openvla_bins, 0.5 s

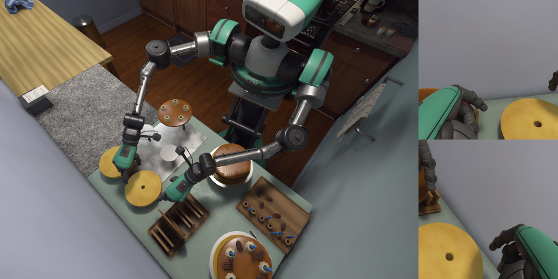R -318 136 797, -10 65 75, -30 70 -65, 56, tips 15 -2 124, 15 95 125, 6 44 74, -10 40 66, -21 39 59. L -174 198 757, -56 26 79, 47 -68 56, 56, tips 15 2 124, 15 -95 125, 6 -43 74, -10 -40 66, -22 -39 59. Base. Camera 887, 1 -50 -87

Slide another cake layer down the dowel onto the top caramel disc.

101 147 142 157 152 136 149 128 128 128 128 128 128 128 128 128 128 128 128 128 128 128 108 132 155 152 104 73 148 128 128 128 128 128 128 128 128 128 128 128 128 128 128 128 128 128 128
